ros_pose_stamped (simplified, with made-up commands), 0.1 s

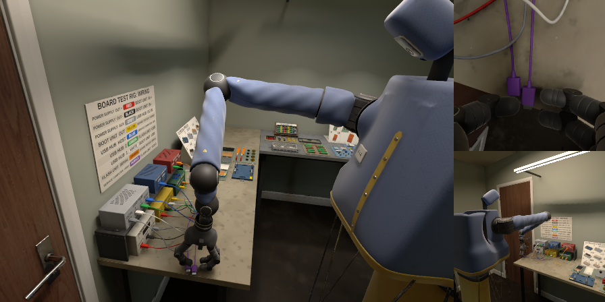R 646 -1 28, 14 2 -99, -98 -12 -14, 23, tips 0 -23 159, 15 22 160, -15 22 160. Base. Camera 531 623 739, 4 -92 -38, -100 -6 5
pose: {position: {x: 0.6464, y: -0.0006, z: 0.0282}, orientation: {x: -0.748, y: 0.660, z: -0.045, w: 0.052}}
gripper: {position: 0.0232}
thumb: {thumb_x: 0.0000, thumb_y: -0.0234, thumb_z: 0.1588}
index: {index_x: 0.0152, index_y: 0.0224, index_z: 0.1601}
middle: {middle_x: -0.0152, middle_y: 0.0222, middle_z: 0.1603}
base: {forward: 0.0000, left: 0.0000, turn_left: 0.000}

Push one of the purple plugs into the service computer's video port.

pose: {position: {x: 0.6460, y: -0.0013, z: 0.0162}, orientation: {x: -0.745, y: 0.658, z: -0.072, w: 0.081}}
thumb: {thumb_x: 0.0000, thumb_y: -0.0240, thumb_z: 0.1587}
index: {index_x: 0.0152, index_y: 0.0225, index_z: 0.1600}
middle: {middle_x: -0.0152, middle_y: 0.0223, middle_z: 0.1602}
